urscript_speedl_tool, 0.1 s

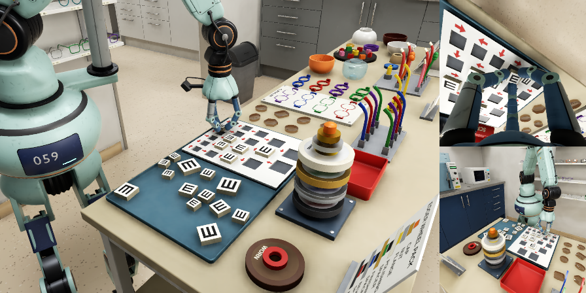R -5 447 840, 0 100 0, 56 0 83, 19, tips 0 -15 145, 16 9 145, -17 9 145. Base. Camera 485, -1 52 85, 100 2 0

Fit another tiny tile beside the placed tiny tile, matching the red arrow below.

speedl(in_tool([0.001, -0.006, 0.001, 0.00, 0.00, 0.13]), a=5)
rq_move(248)
set_thumb([0.000, 0.000, 0.000])
set_index([0.000, 0.000, 0.000])
set_middle([0.000, 0.000, 0.000])
set_base([0.000, 0.000, 0.00])
